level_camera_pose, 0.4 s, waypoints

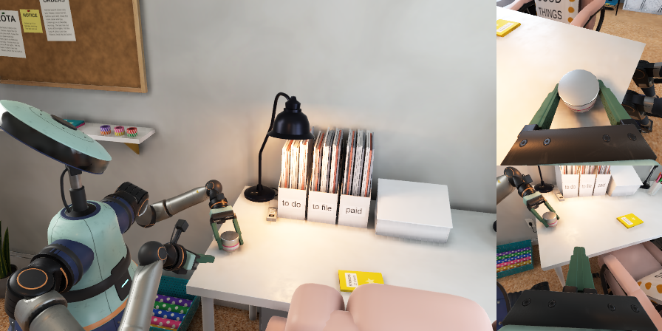R -110 724 1013, 51 53 68, 80 -1 -60, 0. L -63 869 1306, 30 58 -76, -93 1 -37, 66. Camera 892, 0 40 92, 100 0 0
R473681503551553568580499440000 L484717576530558424407501463066

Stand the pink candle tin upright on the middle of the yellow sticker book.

L485715576531558425407501463057
